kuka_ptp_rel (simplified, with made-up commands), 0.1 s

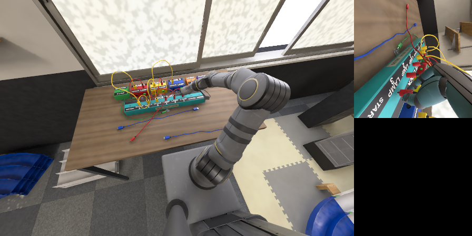R joints 55 30 42 108 43 45 -148, 510 -6 73, 49 7 -87, 0 100 8, 1, tips 13 30 104, 13 50 106, 6 37 53. Torso joints 468. Base. Camera 6 144 626, 52 -11 -85, -21 -98 0

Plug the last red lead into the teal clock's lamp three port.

PTP_REL {A1 -0.13, A2 0.26, A3 -0.10, A4 -0.20, A5 -0.13, A6 -0.05, A7 0.02}
GRIP(0.2)
